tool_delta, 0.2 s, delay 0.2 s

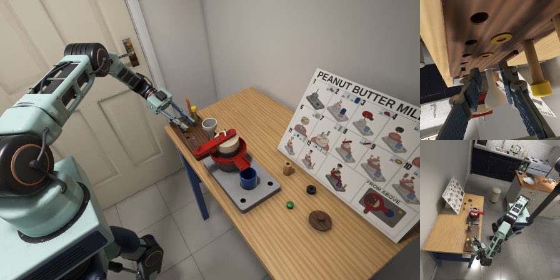R -189 584 769, 71 50 -50, 58 0 82, 31. Base. Camera 640, -11 67 74, 99 16 0

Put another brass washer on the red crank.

R502500501500501500500 B500500500
